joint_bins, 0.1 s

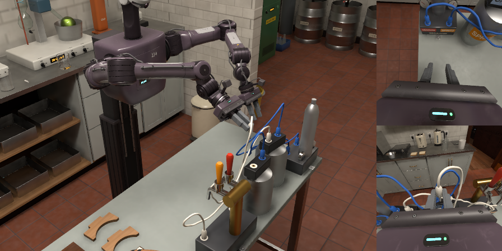R joints 116 22 -111 96 -60 -41 -18, 684 -69 329, 91 -7 -42, -7 -100 1, 15. L joints 100 66 -103 115 -63 -17 -50, 536 269 160, 48 -5 -88, -9 -100 1, 32. Torso joints 760. Base. Camera 1248 -1088 1041, -54 66 -52, 78 63 -2

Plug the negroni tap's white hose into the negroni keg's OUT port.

129 134 125 127 140 132 117 1 128 128 128 128 128 128 128 74 128 128 128 128
